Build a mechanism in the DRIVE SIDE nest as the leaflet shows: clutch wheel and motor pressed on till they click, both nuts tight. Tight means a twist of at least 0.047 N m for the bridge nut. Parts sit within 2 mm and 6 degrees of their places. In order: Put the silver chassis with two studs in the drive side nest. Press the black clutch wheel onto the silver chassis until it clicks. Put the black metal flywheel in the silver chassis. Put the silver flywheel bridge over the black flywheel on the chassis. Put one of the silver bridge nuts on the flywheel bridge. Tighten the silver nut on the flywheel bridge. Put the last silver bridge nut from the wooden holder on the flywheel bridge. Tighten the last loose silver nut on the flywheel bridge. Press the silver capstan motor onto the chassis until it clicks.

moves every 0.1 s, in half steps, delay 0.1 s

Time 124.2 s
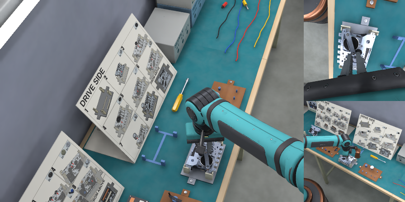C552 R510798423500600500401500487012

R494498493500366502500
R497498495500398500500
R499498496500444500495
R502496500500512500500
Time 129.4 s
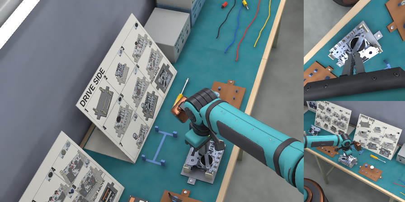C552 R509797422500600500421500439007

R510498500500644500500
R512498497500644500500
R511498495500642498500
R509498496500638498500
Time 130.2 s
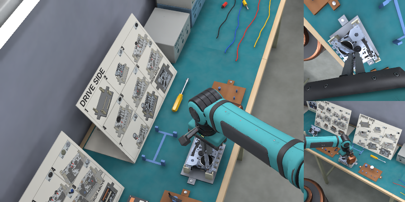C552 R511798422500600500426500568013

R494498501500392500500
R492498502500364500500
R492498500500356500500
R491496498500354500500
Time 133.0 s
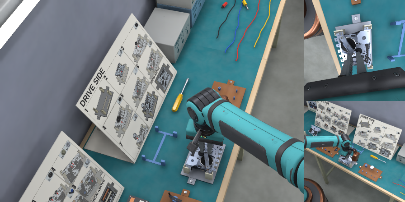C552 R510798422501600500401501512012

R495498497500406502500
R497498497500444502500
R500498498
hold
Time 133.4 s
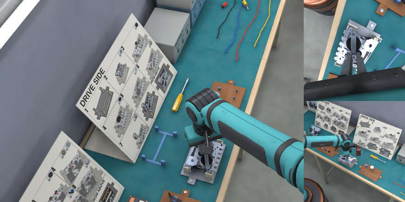C552 R509798422500600500405500470012

hold
hold
R499498496500470500500
R499498494502442500500
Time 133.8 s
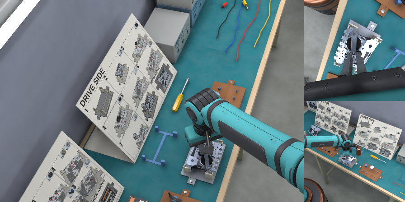C552 R509798422500600500405500469012

R499498494502444500500
R499496496500466500488
hold
hold
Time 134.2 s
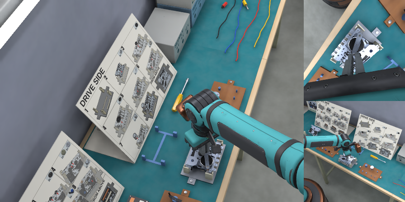C552 R509798422500600500417500445007

hold
R502498498500504500500
R502498500500524500500
R504498499500546500500
R504498501500566500500
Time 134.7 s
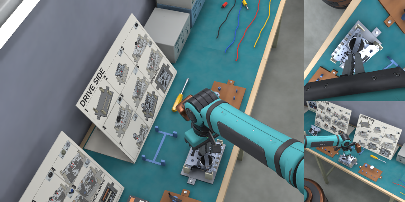C552 R509798422500600500415500447006

R506498499500574500500
R506498499500576500500
R506496499502572500500
R504498499502552498500
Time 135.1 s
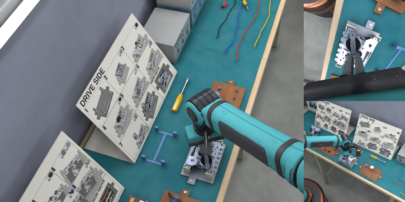C552 R510798422500600500401499483007

hold
hold
R502498500500504500500
hold
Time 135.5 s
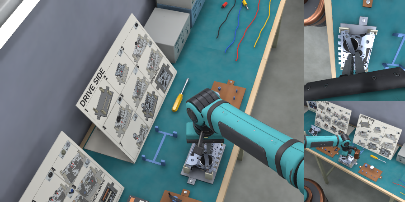C552 R510798422501600500400500506007

hold
R502498500500500500515
R502498500500500500505
hold
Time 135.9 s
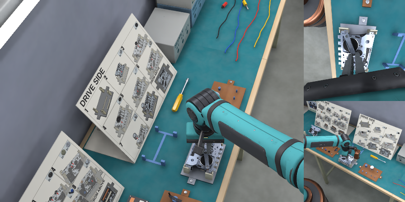C552 R510798422500600500400500506022

hold
hold
hold
R501478506
R504462519500502500500
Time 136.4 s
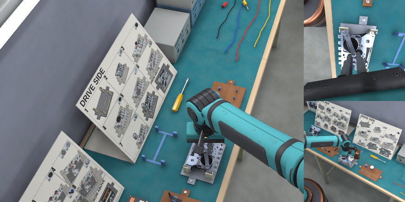C552 R510797422500600500400500506012

R513462558
R522476597500502500530
R529490627500502500500
R530496639
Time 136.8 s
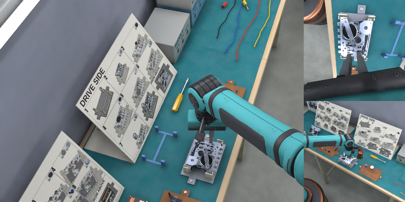C552 R512793433500600500400500507026

R532498640
R532498640502502500500
R532498640
R530500639502502500500
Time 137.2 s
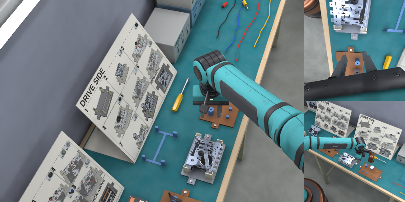C552 R517792456500600499400500508042

R530508631
R526516615502502500500
R518524578
R510526543502502500500
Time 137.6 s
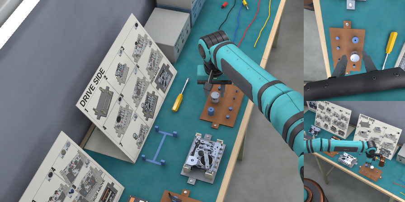C552 R522794477500600499400500509042

R503520514
R501512504
hold
hold
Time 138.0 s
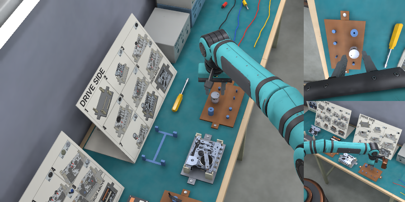C552 R522798481500600500400500510042

hold
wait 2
R501510496500502500500
R501522496
R502530498
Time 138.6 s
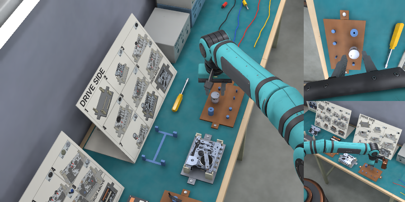C552 R522799481500600500401500510042

R502526498
R502516498
hold
hold
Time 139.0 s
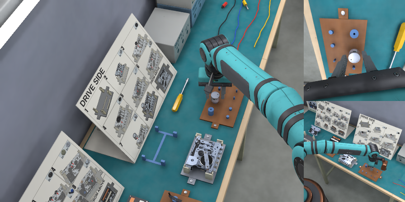C552 R523804481500600500401500511042

hold
R500498498500502500481
hold
hold
hold
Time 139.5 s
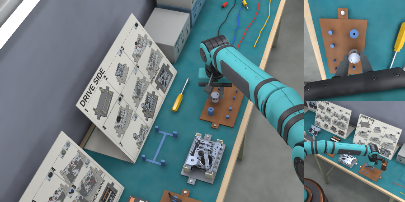C552 R523804481500600500401500511030

hold
R502496498500500502493
hold
hold
hold
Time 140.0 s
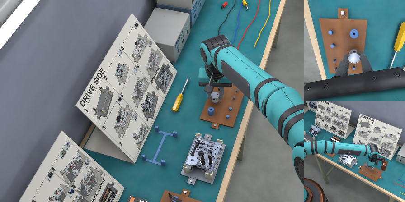C552 R523804481500600500401500512030

R500478498
R499456494
R493426479
R486410458
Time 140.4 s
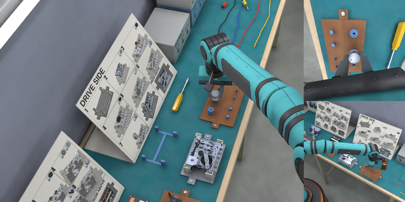C552 R522800481499600500401500512030

R475420428
R465444401
R459470382
R457486374
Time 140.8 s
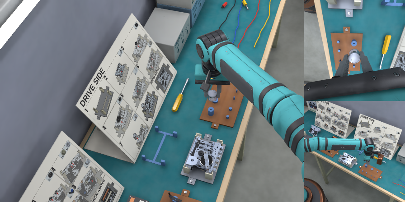C552 R518789469500600500401500512030

R456494373500500500500
R454496373
R454498373500502500500
R454498371
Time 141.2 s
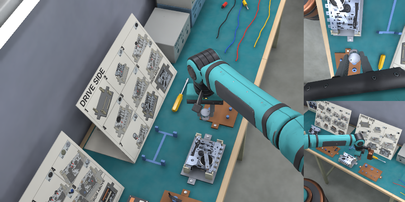C552 R510788446500600501401500512030

R456498371
R456496373
R459498382
R464500395
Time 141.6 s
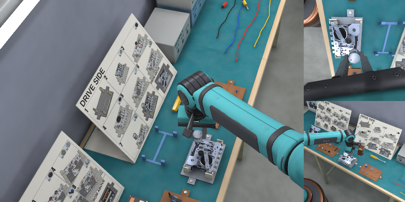C552 R504788428500600501401500512030

R474506424
R485512454
R493512479
R498508490
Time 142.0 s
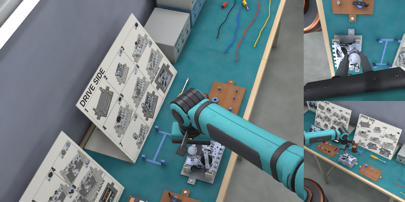C552 R500789416500600501401500513030

hold
hold
hold
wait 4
R500510498500498500500
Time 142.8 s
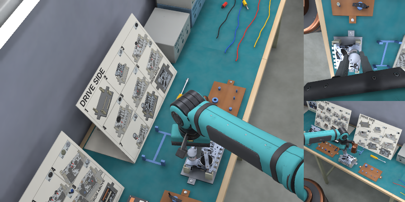C552 R499790415500600500401500512030

R500520498
R500524498500496500500
R502520498
R502514498
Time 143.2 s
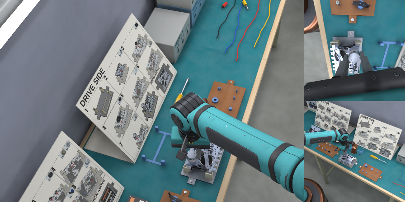C552 R499793415500600500401500511030

R502510498
hold
hold
hold
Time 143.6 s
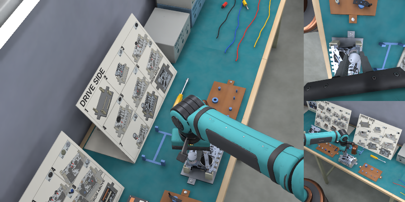C552 R499795415500600500401500511030

R500502500
R500504500
R500506500
R500506498
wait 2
R502502498
R502500498
R502496498
R502492498
hold
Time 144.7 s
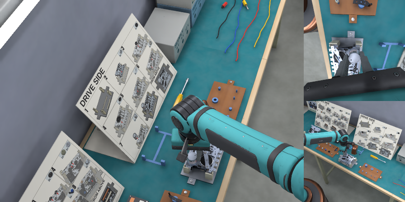C552 R499796415500600500401500511030

hold
hold
R500496500
hold
hold
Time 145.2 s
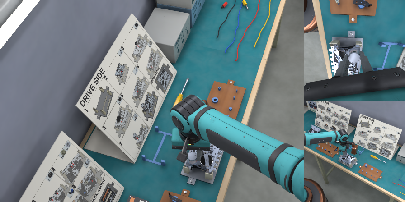C552 R499795415500600500401500510030

hold
R502498498
R502502498
hold
R500500498500500500515
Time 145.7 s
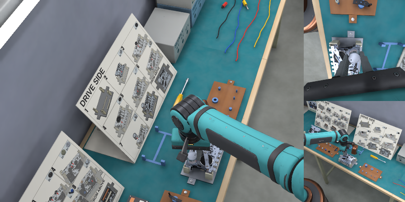C552 R499795415500600500401500511030

R500498498500500500513
hold
hold
R502498500
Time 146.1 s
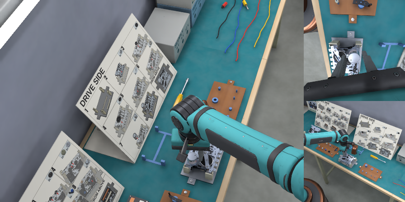C552 R499796415500600500401500511043

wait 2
R502480498
R502460498
R502426498
R500402498
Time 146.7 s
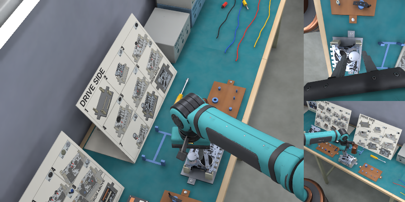C552 R499792415500600500401500511043

R500386498
R500386498
R502406500
R502434500
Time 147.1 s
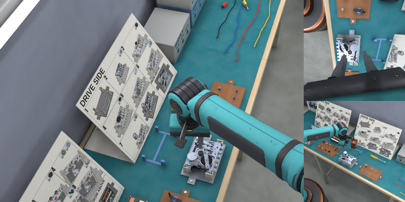C552 R499773415500600500401500511043

R502462500
R502480498
hold
hold
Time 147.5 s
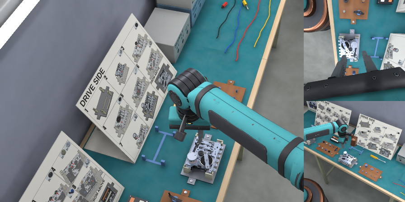C552 R499768415500600500401500511043

hold
hold
hold
hold
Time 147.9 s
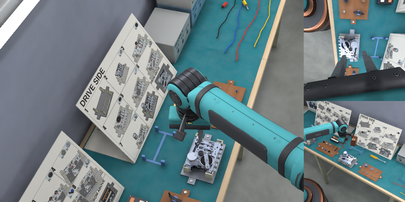C552 R499768415500600500401500511043

hold
hold
hold
hold
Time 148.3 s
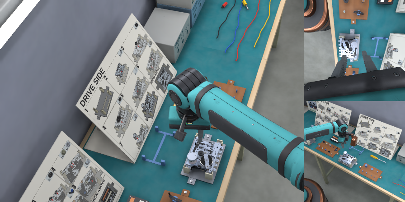C552 R499768415500600500401500511043

done
